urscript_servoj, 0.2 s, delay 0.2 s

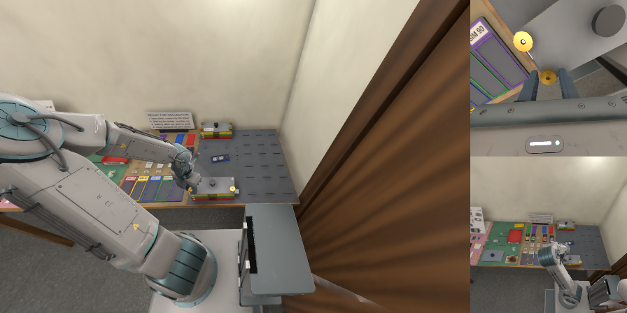R joints 20 31 -70 141 50 39 -14, 113 -303 82, 1 0 -100, -90 44 -1, 33. Torso joints 545. Base. Head -91 47. Camera -78 71 704, -1 -68 -74, -100 2 0
servoj([0.3490, 0.5350, -1.2157, 2.4665, 0.8803, 0.6807, -0.2436])
rq_move(179)
set_torso([0.545])
set_base([0.000, 0.000, 0.0000])
set_head([-1.5914, 0.8272])

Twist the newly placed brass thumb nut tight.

servoj([0.4959, 0.3906, -1.0099, 2.4694, 0.6678, 0.5588, -0.9401])
set_head([-1.5896, 0.8271])
